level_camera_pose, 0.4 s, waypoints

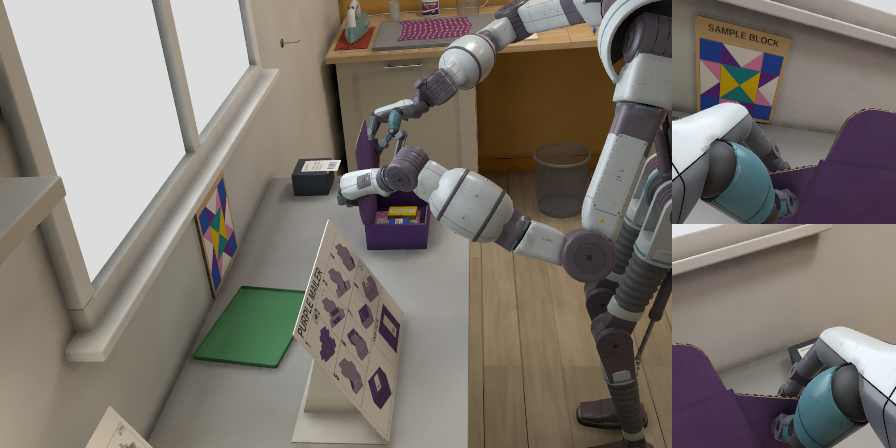R 9 943 2137, -45 71 -55, -78 0 63, 0, tips 21 48 152, 29 65 154, 6 69 155. L -47 944 1850, -3 71 71, 100 0 4, 0, tips 22 -47 153, 30 -65 155, 6 -68 153. Base. Camera 1941, -6 48 87, 99 11 0
R502736784455571445422500563000t500500500i500500500m500500500 L488736712497571571600500504000t500500500i500500500m500500500 B500500500

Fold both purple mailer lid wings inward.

R505736777439571464449500586000t502510497i500493497m501493497 Lt503486496i499509497m500504498
